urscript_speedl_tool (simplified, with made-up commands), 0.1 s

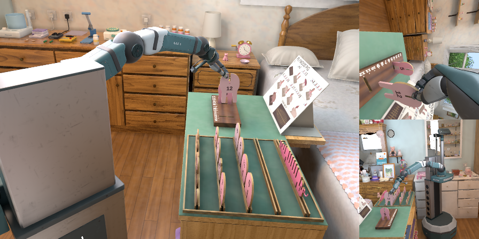R 224 464 1264, 69 72 -1, 1 1 100, 1, tips 15 40 125, 20 56 125, 4 56 125. Base. Camera 706, 2 49 87, 100 -3 0

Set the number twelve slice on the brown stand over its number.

speedl(in_tool([0.124, -0.003, 0.136, 0.05, 0.01, 0.00]), a=5)
rq_move(255)
set_thumb([0.000, 0.000, 0.000])
set_index([0.000, 0.000, 0.000])
set_middle([0.000, 0.000, 0.000])
set_base([0.000, 0.000, 0.00])
